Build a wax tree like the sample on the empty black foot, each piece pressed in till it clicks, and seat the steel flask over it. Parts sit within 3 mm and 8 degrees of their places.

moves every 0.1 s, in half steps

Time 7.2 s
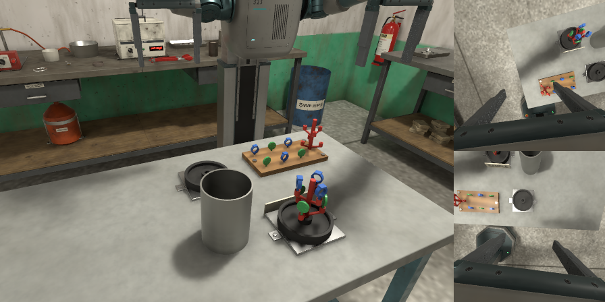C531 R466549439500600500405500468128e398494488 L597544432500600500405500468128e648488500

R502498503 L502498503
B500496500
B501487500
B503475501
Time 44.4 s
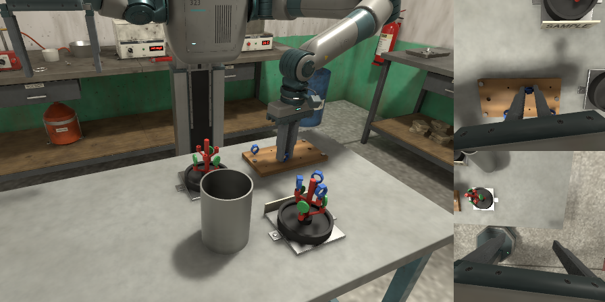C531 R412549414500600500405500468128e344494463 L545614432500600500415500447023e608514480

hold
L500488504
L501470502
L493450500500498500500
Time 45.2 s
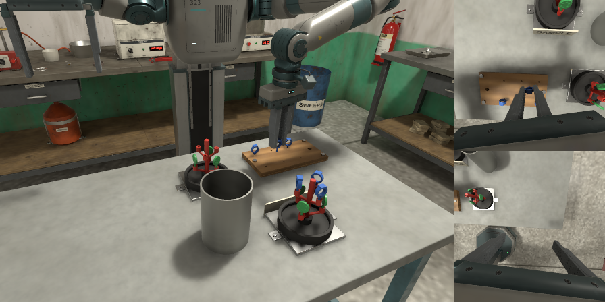C531 R412549414500600500405500468128e344494463 L536601430500600500419500442023e604506478

L381448468500478500500
L377450468500478500500e396476442
L376452467498478501500e391476446
L374452468498478501500
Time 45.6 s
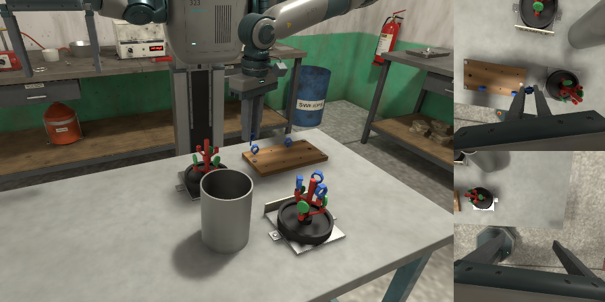C531 R412549414500600500405500468128e344494463 L516593424500600501427500432023e588502469

L374452468498478501500
L377454468498478501500
L377456468498478501500
L388468471498480501500e388492471
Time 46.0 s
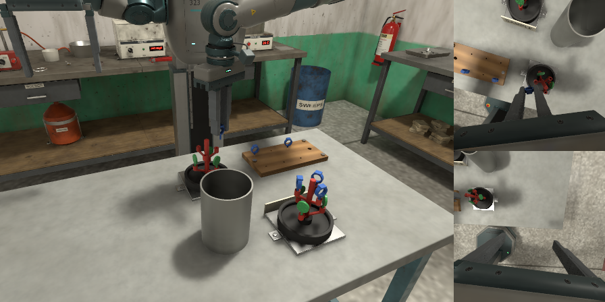C531 R412549414500600500405500468128e344494463 L496586419500600501436500423023e569499462

L404486475498482501500
L433506483
L462522493
L485524498498496501500
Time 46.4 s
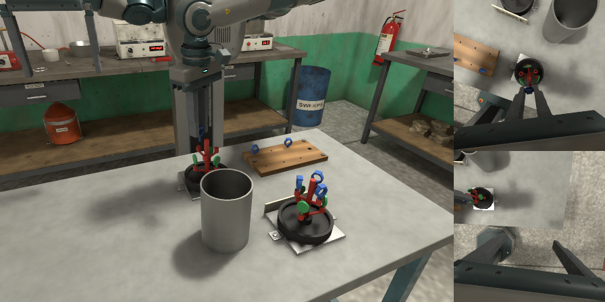C531 R412549414500600500405500468128e344494463 L485587416500600500441500419023e556500459

hold
hold
L499500503500500500500
hold
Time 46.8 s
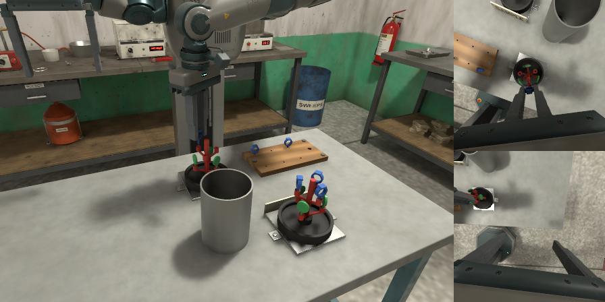C531 R412549414500600500405500468128e344494463 L484588416500600500442500419023e556501459

hold
L499502503
L499506503
L499510503
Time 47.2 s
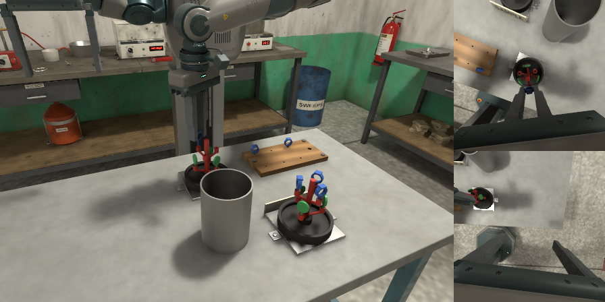C531 R412549414500600500405500468128e344494463 L484589416500600500442500419023e555502459

L499514503
L499516503
L502518503
L502524503
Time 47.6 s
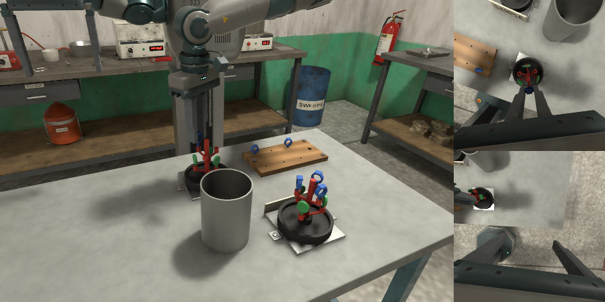C531 R412549414500600500405500468128e344494463 L484590416500600500442500419023e555503459

L500530504
L500530504
hold
L500508504
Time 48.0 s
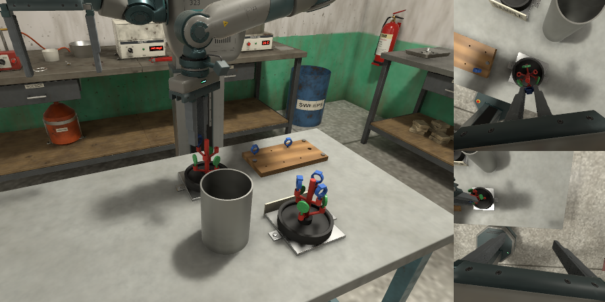C531 R412549414500600500405500468128e344494463 L484592416500600499442500419023e555504458

L500502504
L500498504
L500494504
hold
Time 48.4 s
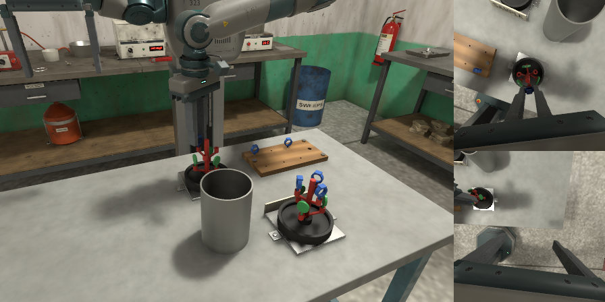C531 R412549414500600500405500468128e344494463 L484592416500600500442500419023e555504458

hold
L500494504500500500519
hold
hold
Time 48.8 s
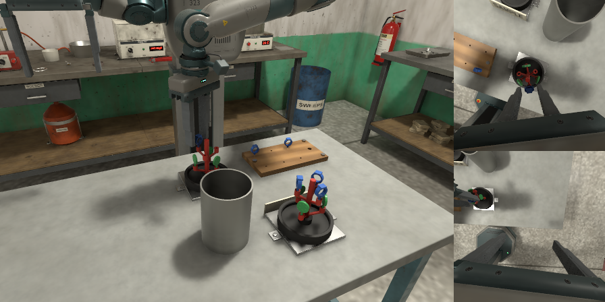C531 R412549414500600500405500468128e344494463 L484592416500600500442500419042e555504458

hold
L501494502
L502478503500502500500
L506458506500506500500e503476505
L524448516500512500500e522466510
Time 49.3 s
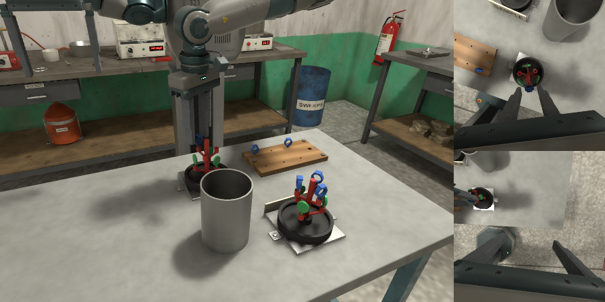C531 R412549414500600500405500468128e344494463 L484589416500600500441500419042e556502459

L548450529500518500500e550466516
L578470546500522500500e583474524
L602496559500528500500e605492529
L615520567500532500500e615504534
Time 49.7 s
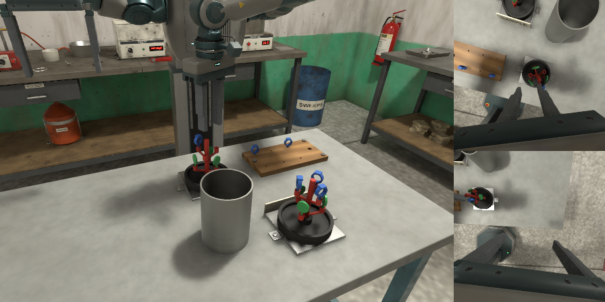C531 R412549414500600500405500468128e344494463 L494583422500600499432500427042e567497462

L622534570502534499500e619516539
L621540573503534501500e617520545
L621542573503534501500e613522550
L621544573502534499500
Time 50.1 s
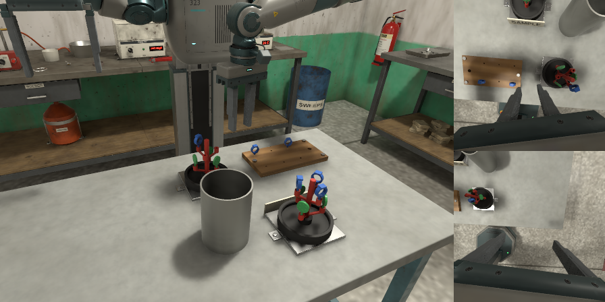C531 R412549414500600500405500468128e344494463 L514590432500600500419500441042e588499469

L621546573502534499500
L623546572500534500500
L622546570500534500500e605530574
L619548570500534500500e598526578
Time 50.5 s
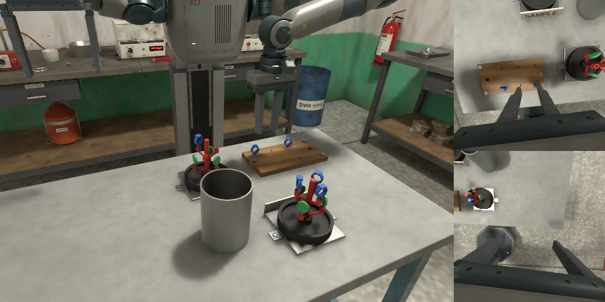C531 R412549414500600500405500468128e344494463 L534597443500600499409499458042e607503480

L613552568502532499500
L591560556502528499500
L565564540502520499500
L536560524502512499500
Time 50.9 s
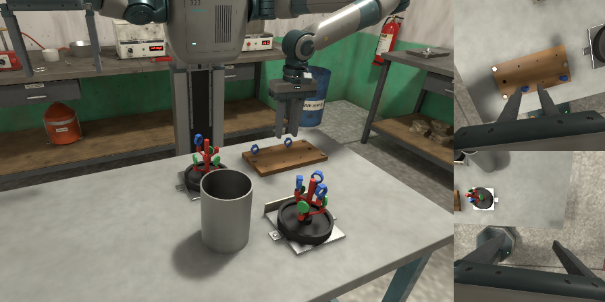C531 R412549414500600500405500468128e343494463 L550607453500600500404500473042e619509491

L516550511
L506532506
hold
hold
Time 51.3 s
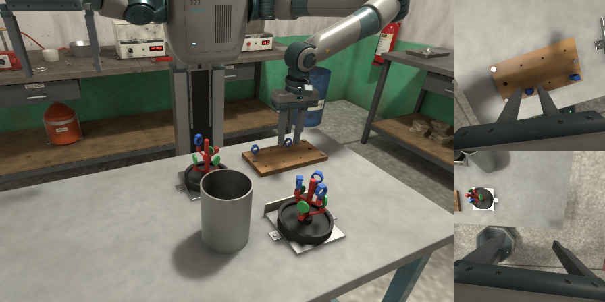C531 R412549414500600500405500468128e344494463 L552614454500600501403500476042e620513492

hold
hold
L501498502498500501460
L501498502498500501460
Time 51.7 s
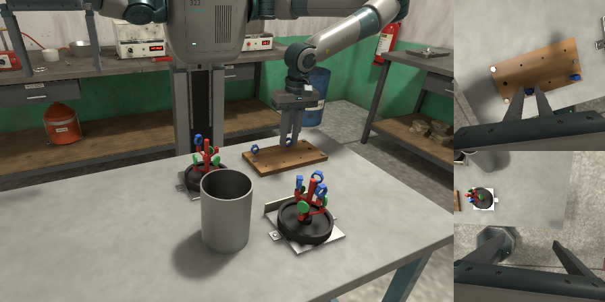C531 R412549414500600500405500468128e344494463 L552614454500600500403500476022e620513492

L501498502500500500473
hold
L501488502
L501470502
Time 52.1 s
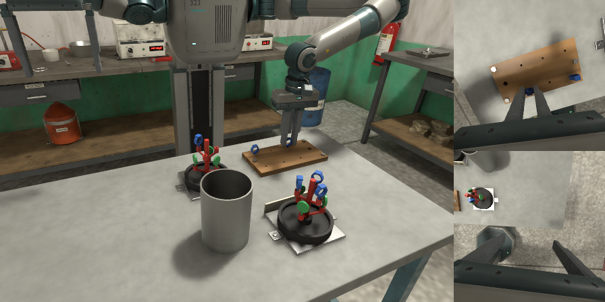C531 R412549414500600500405500468128e344494463 L552613454500600501403500476023e620513492

L492450495498502501500e494466499
L479434485498506501500
L456432466500510500500
L428438446500512500500
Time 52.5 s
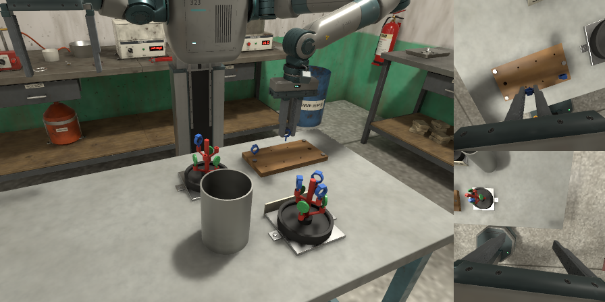C531 R412549414500600500405500468128e344494463 L548603450500600500402500479023e618507491

L408448428502514499500
L397456418500516500500e402480418
L393460416498518501500e396484421
L392460417498518501500
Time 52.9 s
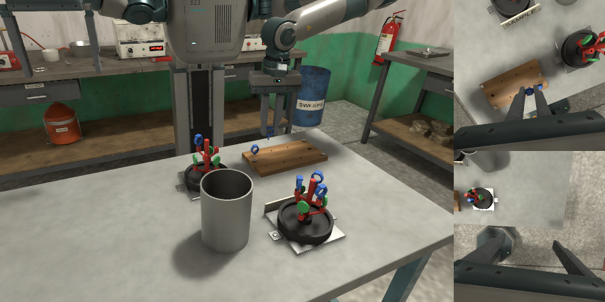C531 R412549414500600500405500468128e344494463 L531596437500600501401500488023e604503478

L392460417498516501500
L392460417498516501500
L392462417498516501500
L392462417498516501500e379500446
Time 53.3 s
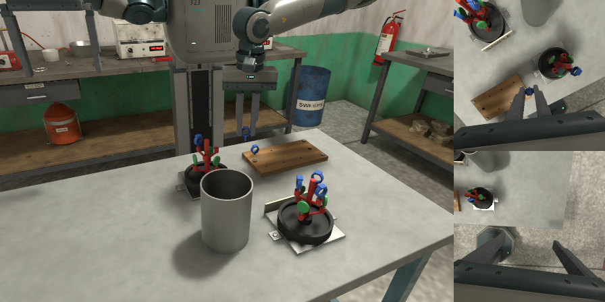C531 R412549414500600500405500468128e344494463 L513590423500600501400500497023e586502468

L392462417498516501500e373496452
L392462417497516499500
L400472423496516500500
L415490435496514500500
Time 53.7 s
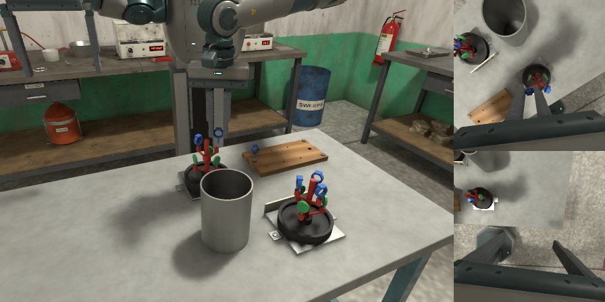C531 R412549414500600500405500468128e344494463 L496585410500600501400500506023e565502460

L440508453498510501500
L466524472498506501500
L486526490
hold
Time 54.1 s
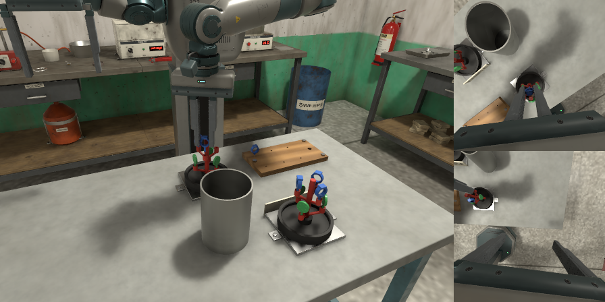C531 R412549414500600500405500468128e344494463 L489588405500600501400500510023e555506458

L501506502
hold
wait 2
L501502502
L501504502
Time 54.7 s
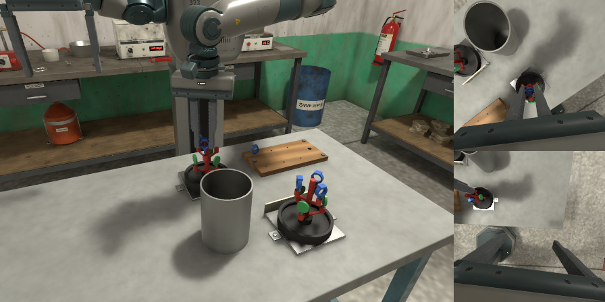C531 R412549414500600500405500468128e344494463 L489589405500600500400500510023e555507458

L502510503
L502512503
L500516504
L501518502
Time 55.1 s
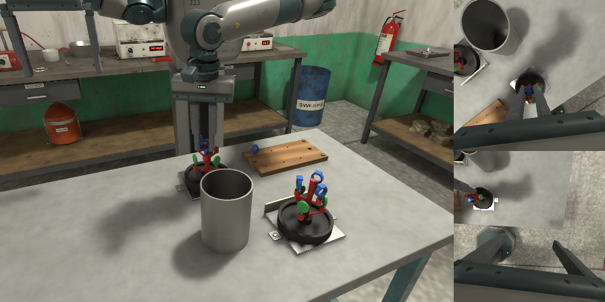C531 R412549414500600500405500468128e344494463 L489591405500600500400500510023e555508458

L499520503
L501520502
hold
hold
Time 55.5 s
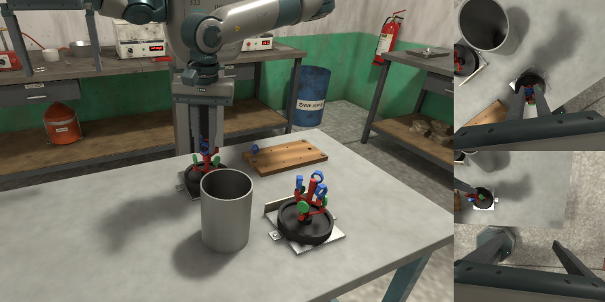C531 R412549414500600500405500468128e344494463 L489592405500600500400500510023e555510458

L502510503
L502504503e494498499
L502500503
L502496503
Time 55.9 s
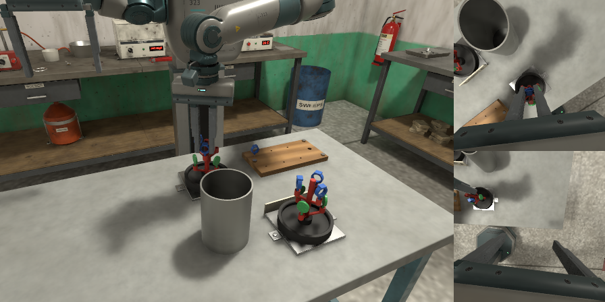C531 R412549414500600500405500468128e344494463 L489592405500600500400500510023e555509458

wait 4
L502494503
hold
hold
L502494503500500500519
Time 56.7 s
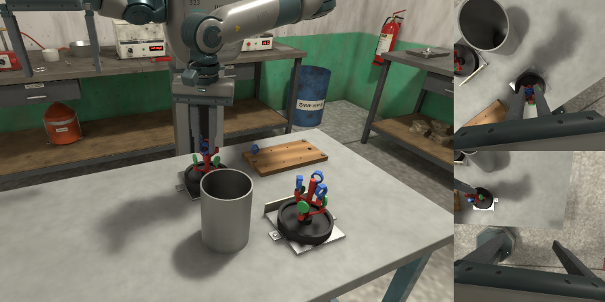C531 R412549414500600500405500468128e344494463 L489592405500600500400500510023e555508458

hold
hold
hold
L502488503
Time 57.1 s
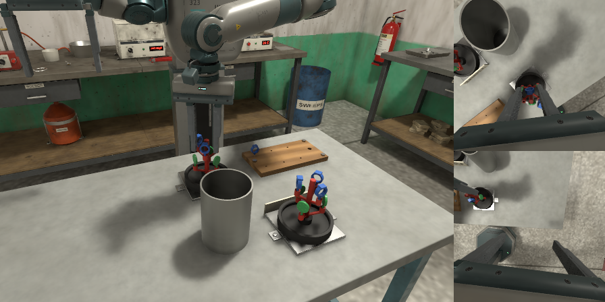C531 R412549414500600500405500468128e344494463 L490591405500600500400500510042e555508458

L503472505500498500500
L517456520500494500500
L536448543500486500500
L561452568500478500500
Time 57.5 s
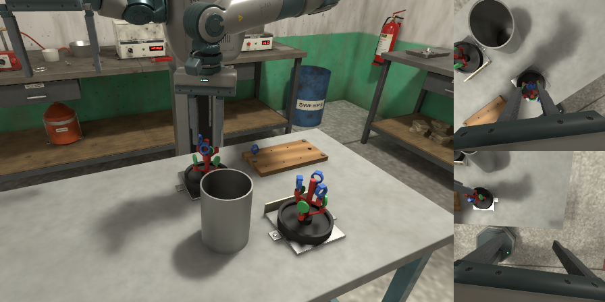C531 R412549414500600500405500468128e344494463 L492586407500600500400500507042e559504459

L579468590500472500500e604456534
L590492599500468500500e612466541
L593520604500468500500e612480543
L589546602503468501500
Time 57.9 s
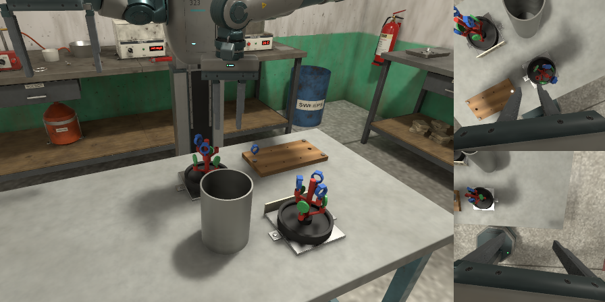C531 R412549414500600500405500468128e344494463 L505584421500600499400500490042e577498465

L585568598503468501500
L578584591503468501500
L573594584502468499500
L560596571502470499500e553548521
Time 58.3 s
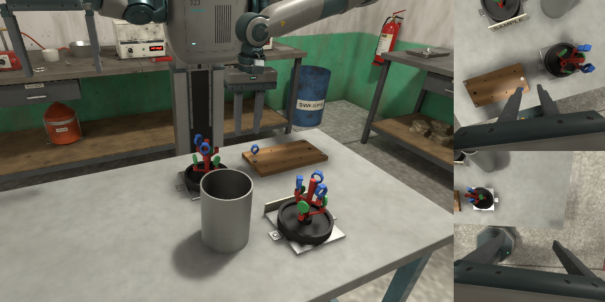C531 R412549414500600500405500468128e344494463 L518596436500600500404500472042e592502471

L545594554502476499500e536552513
L528582534501484502500e523548507
L514566519
L505542508500496500500
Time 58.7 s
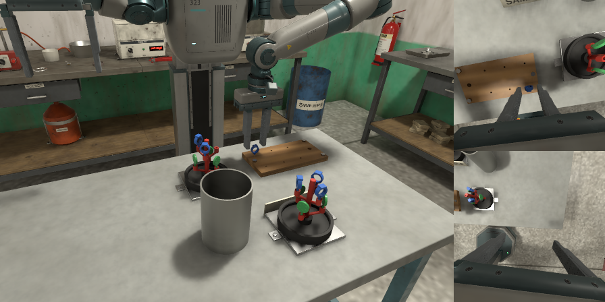C531 R412549414500600500405500468128e344494463 L524610442500600500408500462042e597510473

L502524503
L501508502
hold
hold
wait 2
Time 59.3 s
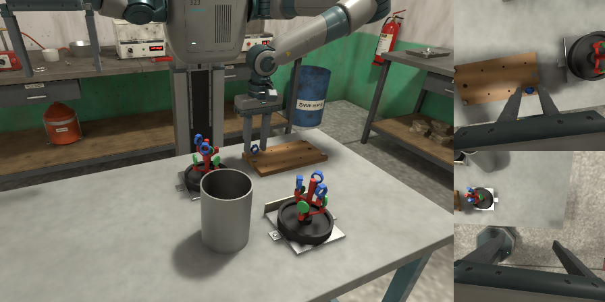C531 R412549414500600500405500468128e344494463 L525613442500600500408500461042e596512472

hold
L501500502
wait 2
L499498503500500500460
L499498503500500500460
L499498503500500500470
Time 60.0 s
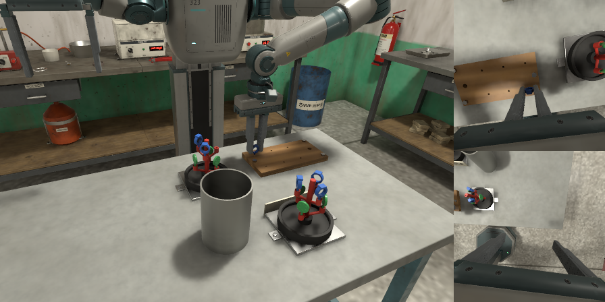C531 R412549414500600500405500468128e344494463 L524614442500600500408500461023e596512472

hold
L501488502
L501470502
L499454498498506501500
L495446496498518501500
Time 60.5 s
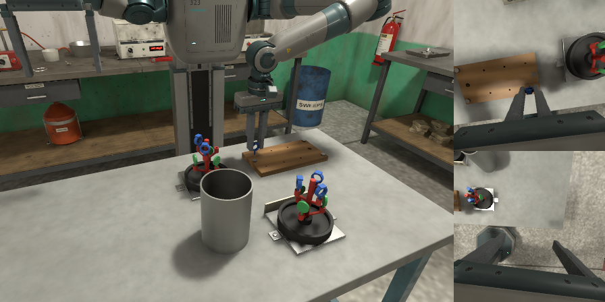C531 R412549414500600500405500468128e344494463 L524610442500600500408500462023e596509472

L490450492500532500500
L486454485500542500500
L480458479500546500500
L478464476500548500500e476482489
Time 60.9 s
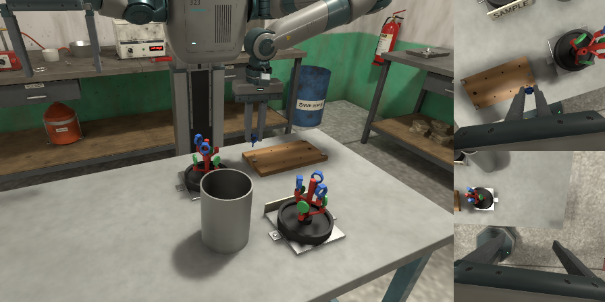C531 R412549414500600500405500468128e344494463 L522602440500600500402500481023e595506472

L474466474500550500500e473486486
L473468472500550500500e469490484
L472470470500550500500e469492484
L472472470500550500500
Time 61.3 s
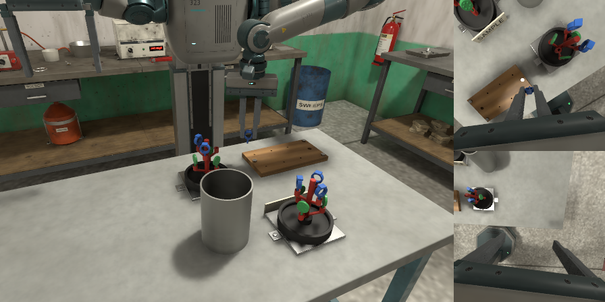C531 R412549414500600500405500468128e344494463 L518597435500600500400500510023e590503470

L471474469498550501500
L471474469498550501500
L472474470498550501500
L472472470500550500500
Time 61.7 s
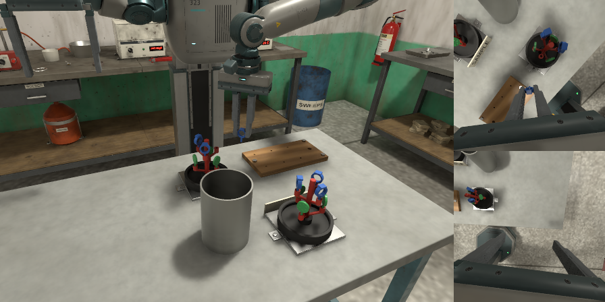C531 R412549414500600500405500468128e344494463 L513593430500600500407500537023e586503468

L472472470500550500500
L471472469500550500500
L471474469498550501500e462498484
L471474469497550499500
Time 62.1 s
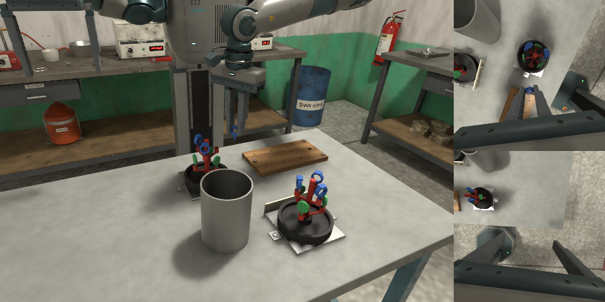C531 R412549414500600500405500468128e344494463 L508589424500600501421499562023e580503465

L469476470497550499500
L469478470497550499500
L467486469500548500500
L467494469500548500500
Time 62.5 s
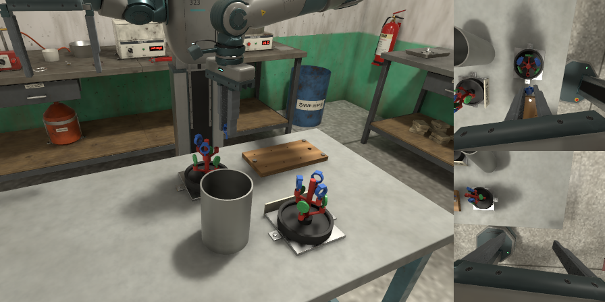C531 R412549414500600500405500468128e344494463 L503586419500600500442500581023e574503463

L467504473500542500500
L468514480498528501500
L478518488
hold
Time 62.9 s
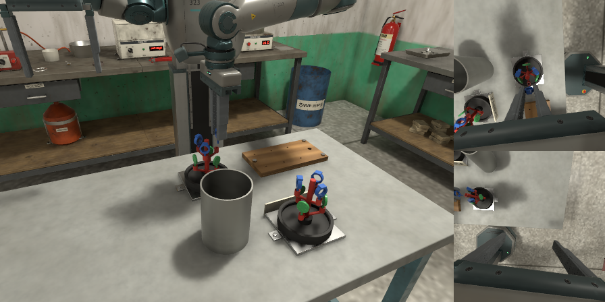C531 R412549414500600500405500468128e344494463 L497588415500600500458500591023e568506461

L497504499
hold
hold
hold
L499500503496500498500
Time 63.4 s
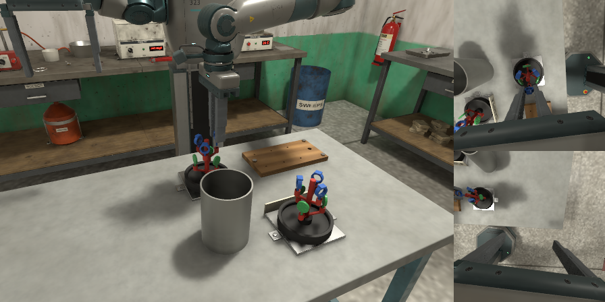C531 R412549414500600500405500468128e344494463 L497588414500600500458500591023e568506460

L499500503492500495500
L499502503
L501504502e493492500
L502508503e494500499
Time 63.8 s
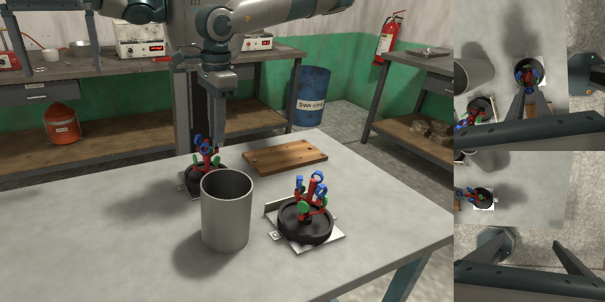C531 R412549414500600500405500468128e344494463 L496589414502600497459504591023e567505460

L502512503
L502516503
L501518502
L501520502
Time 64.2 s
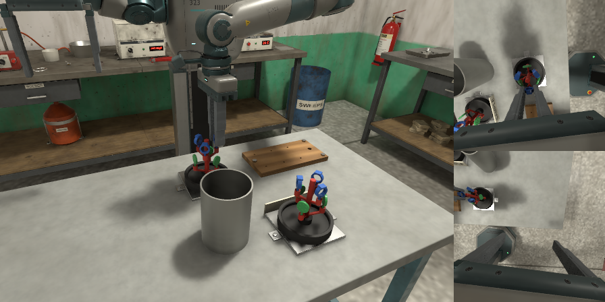C531 R412549414500600500405500468128e344494463 L497592414502600497459504591023e567506460

L501518502
L501520502
L501518502
L501510502
